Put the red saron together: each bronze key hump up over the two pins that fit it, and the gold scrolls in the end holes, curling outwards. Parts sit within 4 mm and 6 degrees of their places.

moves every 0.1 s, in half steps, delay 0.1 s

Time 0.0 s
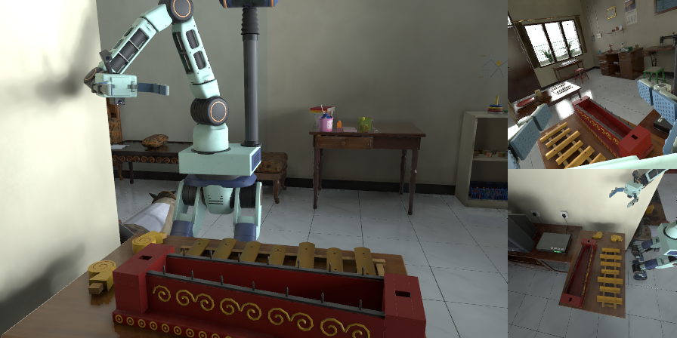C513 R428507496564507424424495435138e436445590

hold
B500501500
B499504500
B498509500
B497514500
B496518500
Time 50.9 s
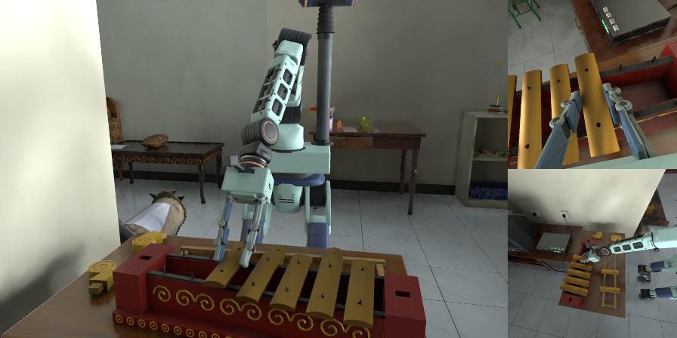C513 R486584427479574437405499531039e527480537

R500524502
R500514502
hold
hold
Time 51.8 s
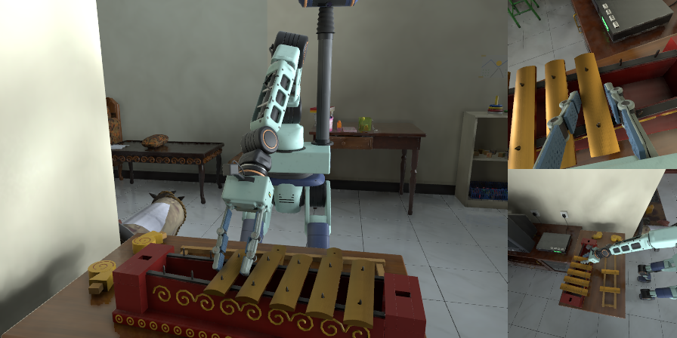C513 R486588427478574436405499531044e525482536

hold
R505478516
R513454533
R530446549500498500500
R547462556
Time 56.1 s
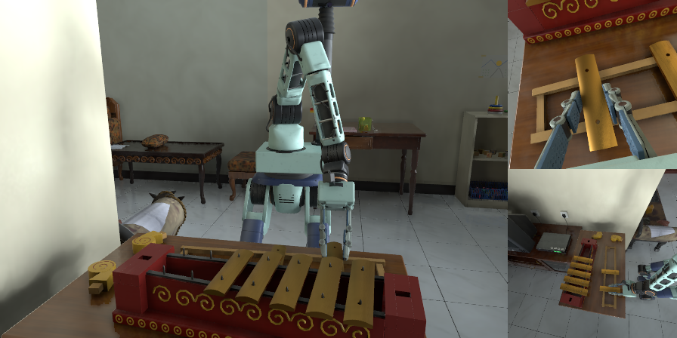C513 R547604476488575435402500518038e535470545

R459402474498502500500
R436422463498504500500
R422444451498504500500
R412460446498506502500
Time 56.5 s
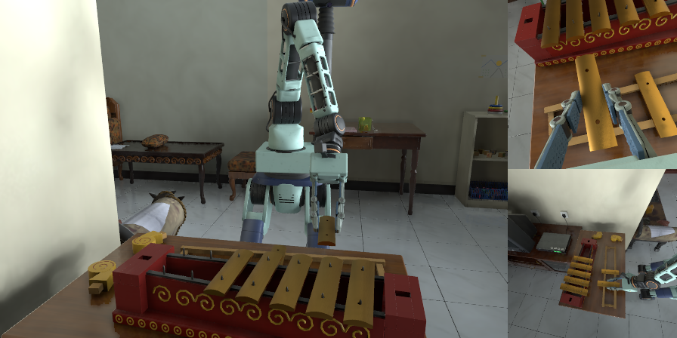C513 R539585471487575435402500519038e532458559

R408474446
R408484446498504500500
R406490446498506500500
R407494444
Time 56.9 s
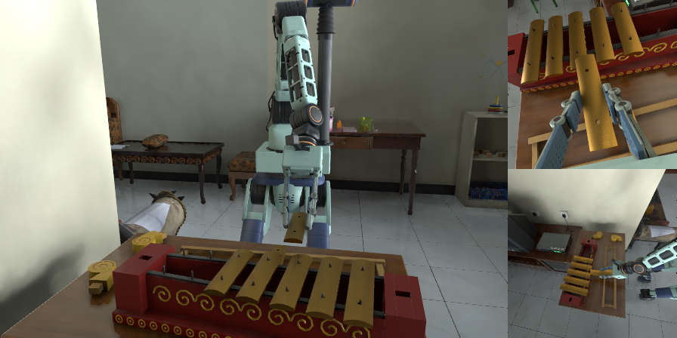C513 R519579460485575435403500522038e526458559

R407498444500504502500
R405500444500506502500
R412498446498506500500
R408498446498506500500
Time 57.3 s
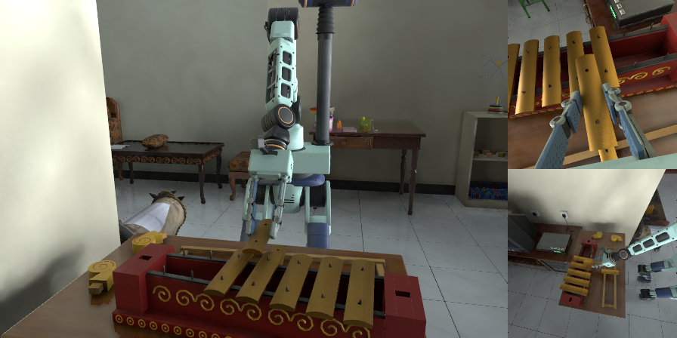C513 R499579448483575437403500526038e521464552

R408498448498504500500
R414498448498504502500
R426498457e485540469
R448496466498504502500e483530477
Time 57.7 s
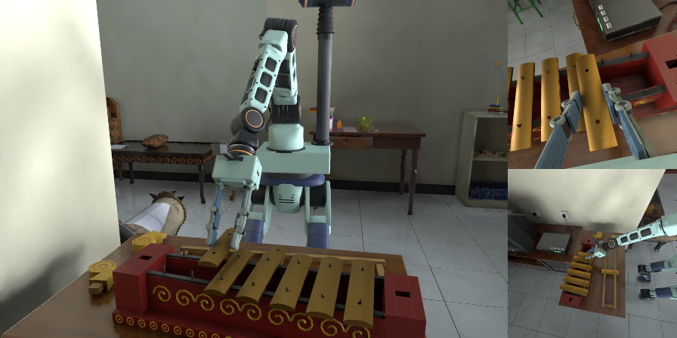C513 R479580436481575437404500529038e518473544

R471496483e489516488
Re496504496
hold
hold
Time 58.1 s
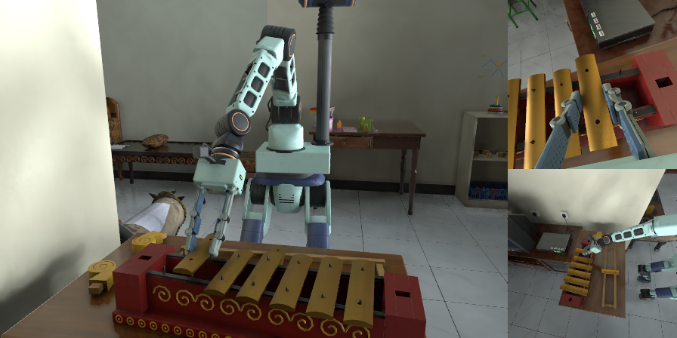C513 R471580432480575437405499530038e516477540

hold
hold
hold
R500494500
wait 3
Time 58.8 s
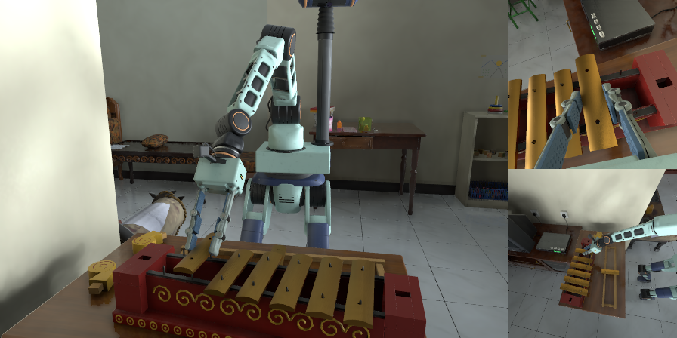C513 R471580432479575437405499530038e517477540

R500510502
R500520504498500502500
R500524502
R502520502
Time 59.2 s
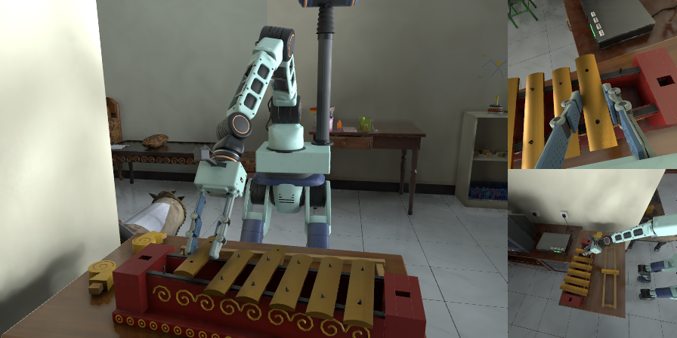C513 R471582432479575437405499530038e515478540

R500522502
R500522502
R500512500
R500502500
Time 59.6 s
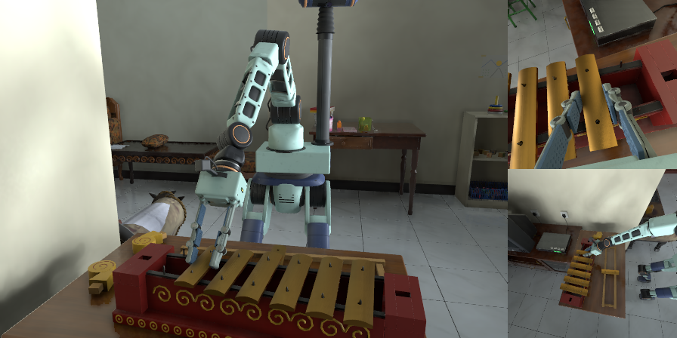C513 R471588432479575437405498530038e512480539

hold
hold
R502500502500500500510
R502500502500500500505
hold
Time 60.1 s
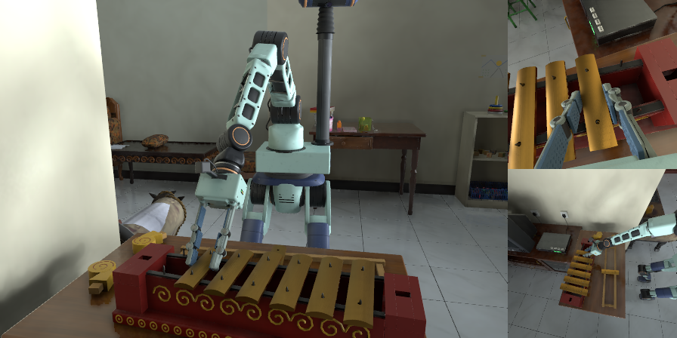C513 R471588432479574437405499530039e511480539

R500502500
hold
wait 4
R500502500
hold
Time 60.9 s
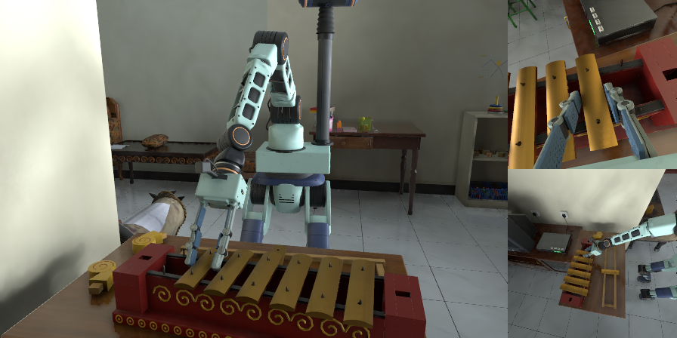C513 R471588432479574437405499530043e511480539

hold
hold
R505478516
R511456534
R524446549
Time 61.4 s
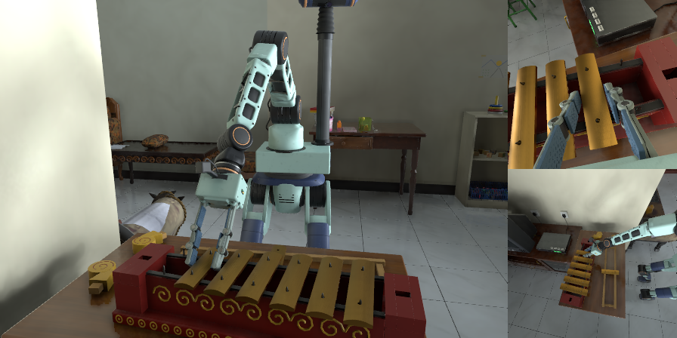C513 R472587433479574437405498530043e511479540

R535460561500498500500
R547478568500496500500
R555496576502494500500
R561512575502494498500
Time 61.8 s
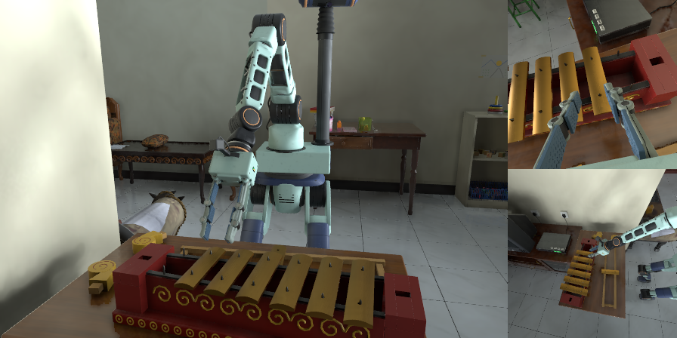C513 R479578446479574436404499529043e510466551

R561520573500494498500
R559528573500494498500
R559534573500494498500
R557540570
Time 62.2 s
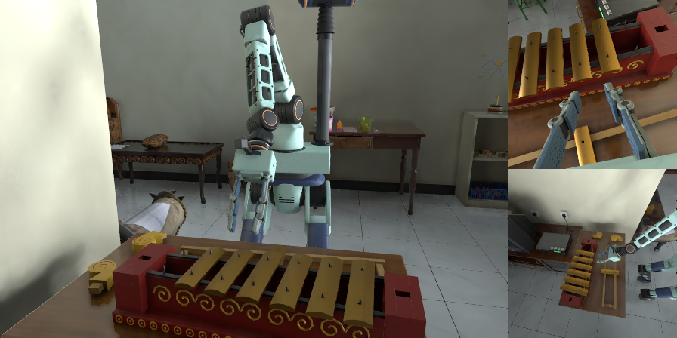C513 R493582462483574435403499525043e502461561

R555546568502496498500e488508497
R553548564502494498500e489514488
R549548560500494500500
R540542550500496500500
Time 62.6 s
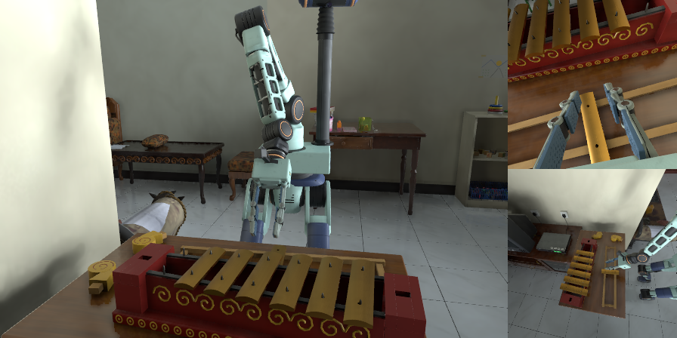C513 R505592477485574435402500521043e498463561

R530532535
R515518519
hold
hold
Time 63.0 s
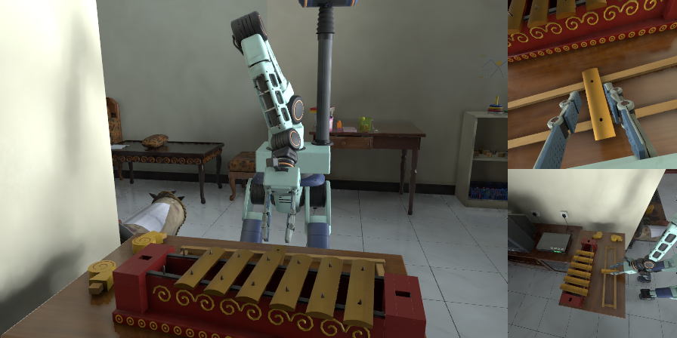C513 R512599485486574434402500520043e496467557

hold
R500500500
R500504500500498500510
R500520496
R496536490
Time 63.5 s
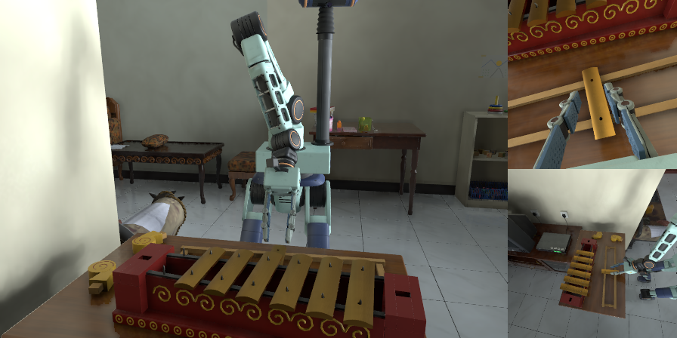C513 R512599485487574434402500519046e496467556

R496542490
R500538494
R500536498
R500530500
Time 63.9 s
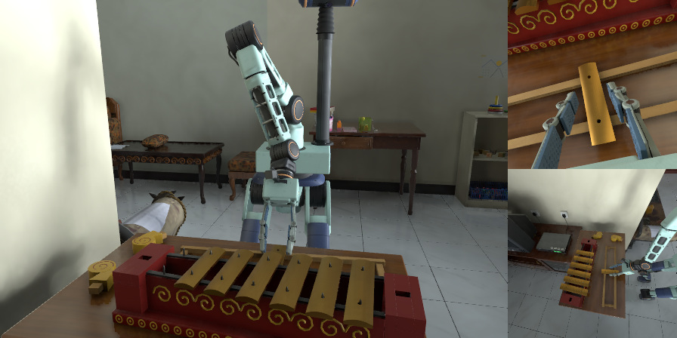C513 R511607483487574434402500519053e492475551

R500518500
hold
hold
hold
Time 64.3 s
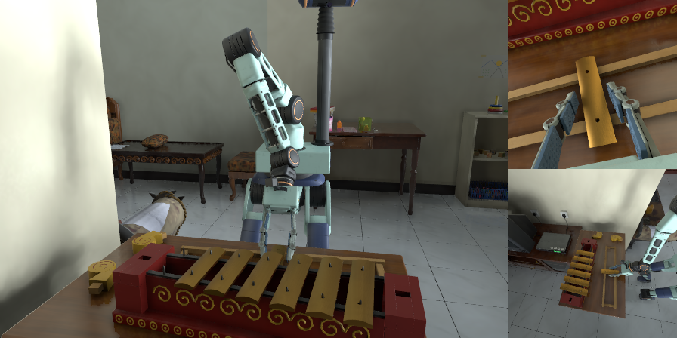C513 R511612483487574434402500519053e490479548

R500500500500500500462
hold
hold
hold
hold
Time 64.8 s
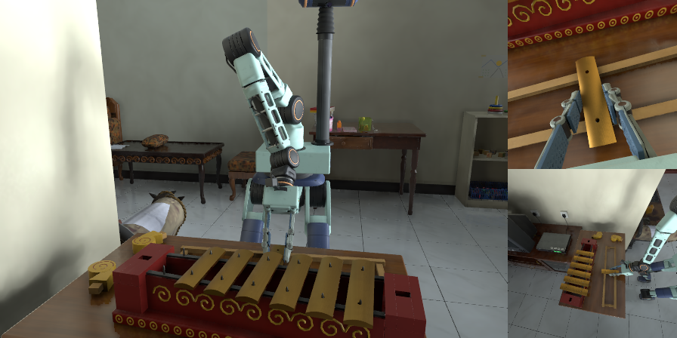C513 R511612483487574434402500519037e490479548

hold
hold
hold
R500468500
R498434500
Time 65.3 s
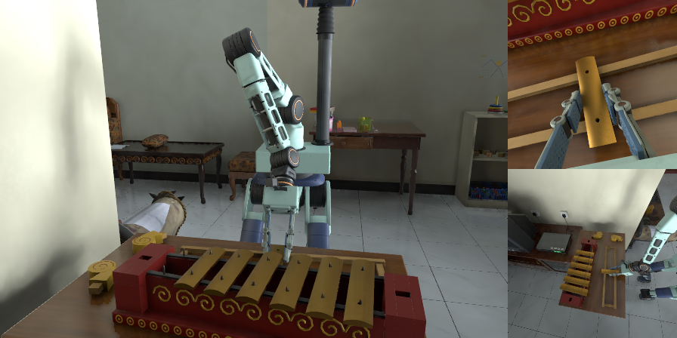C513 R511612483487574434402500519037e490479548

R494406494
R487398487
R469408473500502500500
R450422456498504500500
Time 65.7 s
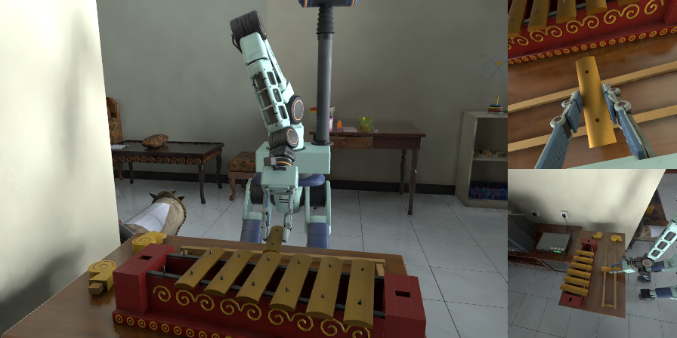C513 R510595482487575435402500519037e497464560

R435442443498504500500
R427458437498504502500
R425472433498506502500
R425482433498506500500
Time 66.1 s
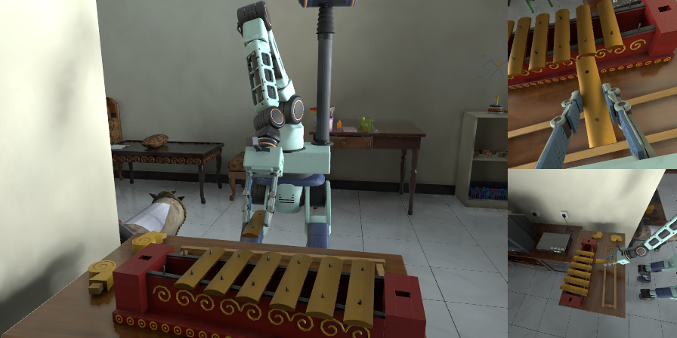C513 R497581471486575435402500521037e500458567

R423490431498506500500
R419494432498506502500
R421500431498506502500
R423500433498506502500
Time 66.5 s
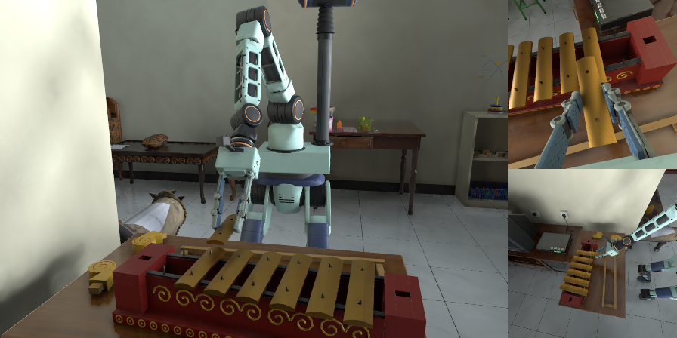C513 R479579456483575436403500525037e500463560

R423500433498506502500
R429500437498506502500
R440500449498506502500
R454500462
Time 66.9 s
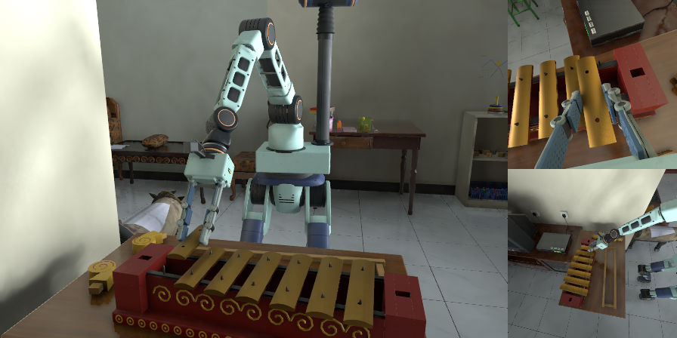C513 R463580442481575437404500529037e502472549

R475498479e493520486
Re494506498
R500496502498502500500
hold
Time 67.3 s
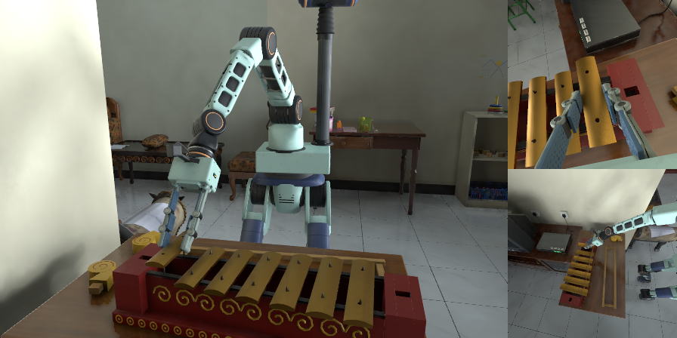C513 R457580436479574437405499530037e503477544

R500500502
R498510502
R498520502500500502500
R498524502
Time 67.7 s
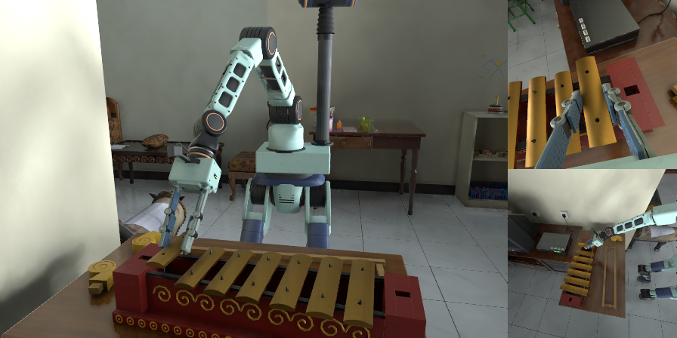C513 R457581436479574437405499531037e502477544

R502520502
R502522502
R500522500
R500514500
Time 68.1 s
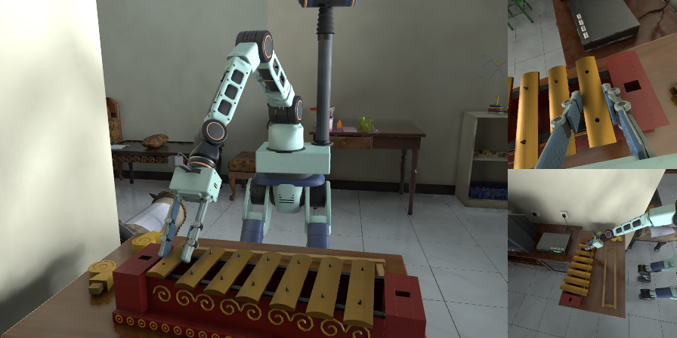C513 R457587437478574437405499531037e500480543

hold
hold
hold
R500502500500500500510
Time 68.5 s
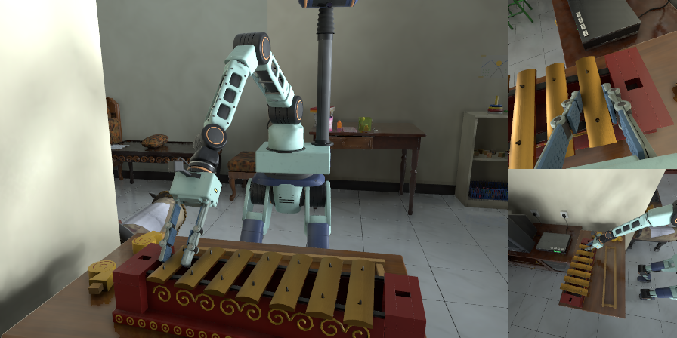C513 R457588436479574436405499531037e498481543

R500502500500500500506
hold
hold
hold
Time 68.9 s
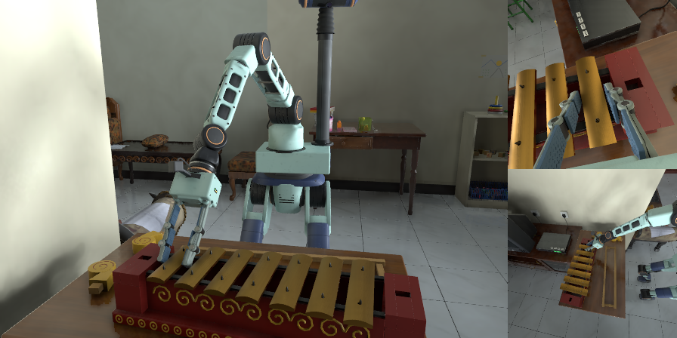C513 R457589436479574436405499531043e498481543

hold
R507474520500500500540
R510448540500500500540
R495446558502494500540
R477468569504488500534
